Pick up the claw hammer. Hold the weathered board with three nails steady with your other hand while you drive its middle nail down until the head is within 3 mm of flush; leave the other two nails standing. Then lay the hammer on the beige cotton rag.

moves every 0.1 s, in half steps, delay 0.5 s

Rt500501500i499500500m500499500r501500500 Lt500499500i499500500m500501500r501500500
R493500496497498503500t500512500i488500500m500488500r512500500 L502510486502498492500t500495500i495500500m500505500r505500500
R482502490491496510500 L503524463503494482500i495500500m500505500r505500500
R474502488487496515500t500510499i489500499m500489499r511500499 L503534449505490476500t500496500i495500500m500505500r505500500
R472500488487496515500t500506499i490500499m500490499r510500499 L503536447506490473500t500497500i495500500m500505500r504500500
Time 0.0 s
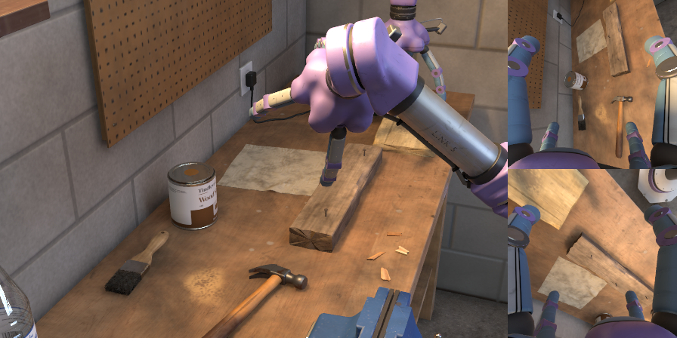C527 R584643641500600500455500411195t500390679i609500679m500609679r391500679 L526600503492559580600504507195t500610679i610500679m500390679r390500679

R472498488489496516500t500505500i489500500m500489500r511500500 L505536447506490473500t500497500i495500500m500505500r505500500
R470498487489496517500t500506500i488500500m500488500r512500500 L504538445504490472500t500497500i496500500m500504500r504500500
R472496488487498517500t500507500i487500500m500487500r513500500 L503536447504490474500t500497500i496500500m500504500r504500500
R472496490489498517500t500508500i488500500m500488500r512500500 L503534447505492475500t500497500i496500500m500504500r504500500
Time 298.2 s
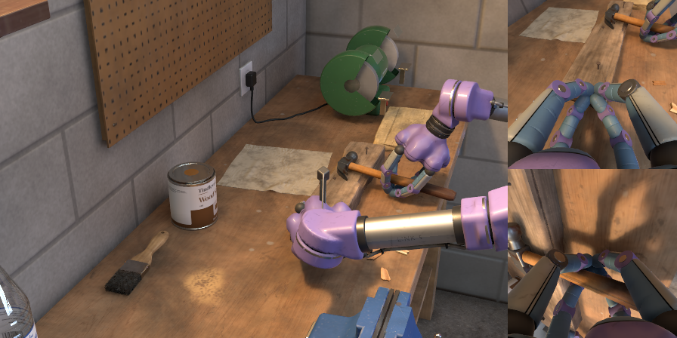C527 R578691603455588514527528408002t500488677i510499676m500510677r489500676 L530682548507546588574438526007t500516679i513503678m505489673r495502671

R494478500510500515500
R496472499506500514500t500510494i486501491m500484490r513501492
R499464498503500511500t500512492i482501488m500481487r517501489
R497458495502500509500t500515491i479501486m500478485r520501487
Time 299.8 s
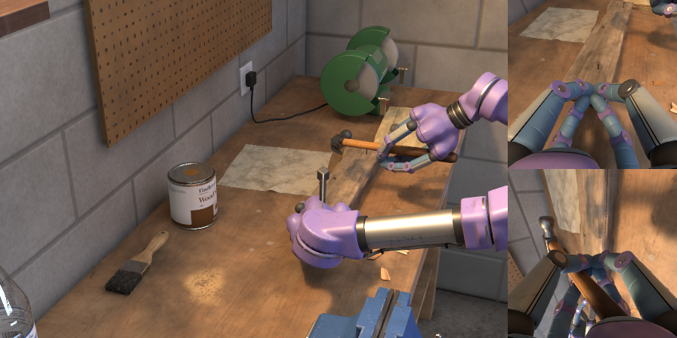C527 R570666593427563525513550414000t500490676i509500676m500509676r490501676 L530682548508546588574438526007t500516679i513503678m505489673r495502671

R500498500503500505500
hold
hold
hold
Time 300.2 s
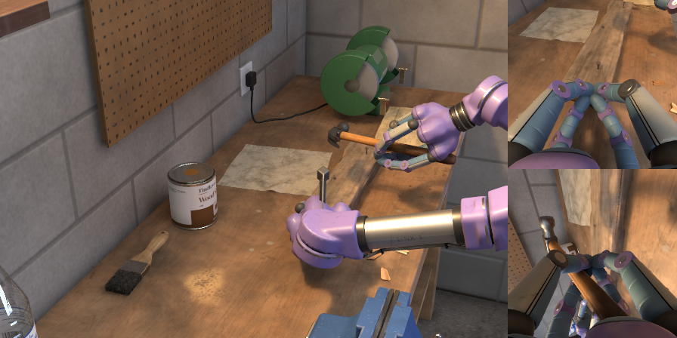C527 R568662589423558527510553416000t500490676i509500676m500509676r490501676 L530682548508546588574438526007t500516679i513503678m505489673r495502671

hold
hold
R499498502503500505500
hold
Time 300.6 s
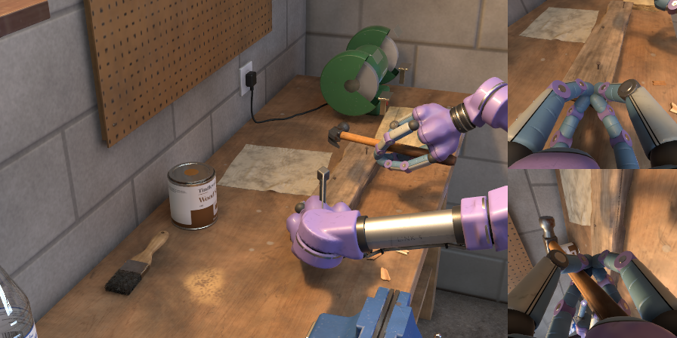C527 R568663589422557527510554416000t500490676i509500676m500509676r490501676 L530682548508546588574438526007t500516679i513503678m505489673r495502671

hold
hold
hold
hold
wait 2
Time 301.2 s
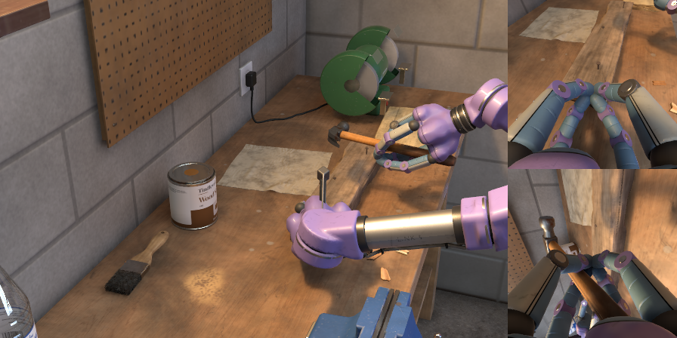C527 R568663589422556527509554416000t500490676i509500676m500509676r490501676 L530682548508546588574438526007t500516679i513503678m505489673r495502671

hold
hold
hold
Lr492498505
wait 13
Rm499470477
hold
hold
hold
R497488503
R474440517509500511500
R447386532515500521500
R436360540517500526500
R446384536517502522500m499469476
R491512510504502501500
R541652483490500478500
R570748467474500455500m500470477 Lt500495497
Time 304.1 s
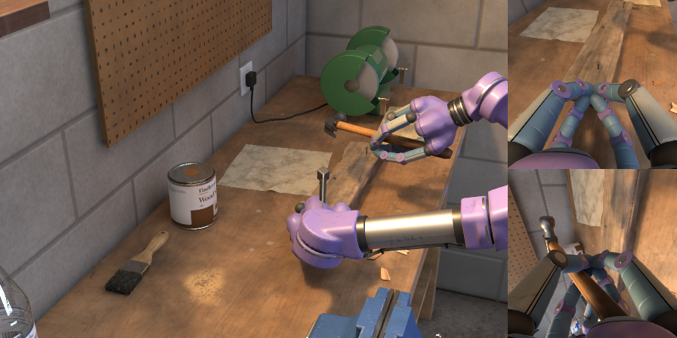C527 R564654592419551529507557418000t500490676i509500676m500509676r490501676 L530682548507546588574438526007t500516679i513503678m505489673r495502671

R579788459458500429500
R547668474474500455500
R481422513514500523500r530500477
R436258533536500563500t500520486i471501477 Lr493497506
